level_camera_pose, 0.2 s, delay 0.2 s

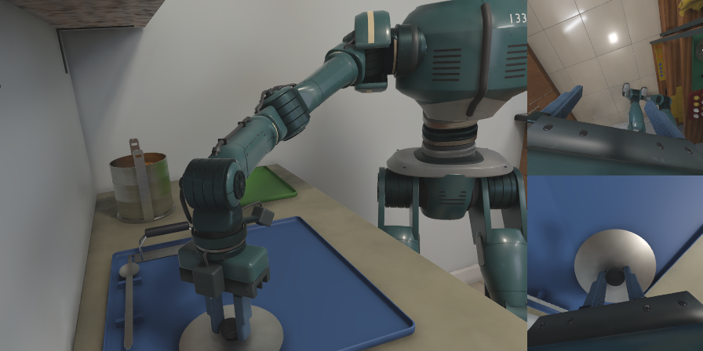R -69 356 442, 0 100 1, 89 0 -45, 31. L 753 147 493, 0 100 0, -98 0 20, 110. Base. Camera 388, -2 30 95, 100 7 0
R483589360500600501589500455031 L688537373500600500402500520110 B500500500

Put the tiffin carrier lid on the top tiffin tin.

R480580368500600501566500425018
